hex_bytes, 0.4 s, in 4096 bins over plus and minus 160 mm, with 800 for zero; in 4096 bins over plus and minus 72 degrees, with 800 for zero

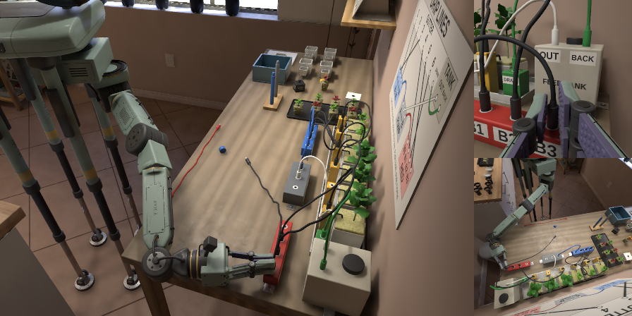R 59 662 436, 100 1 2, 2 -3 -100, 10. Base. Camera 724, -1 63 78, 100 1 0

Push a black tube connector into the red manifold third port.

87F8027FB800800800D3F800800800
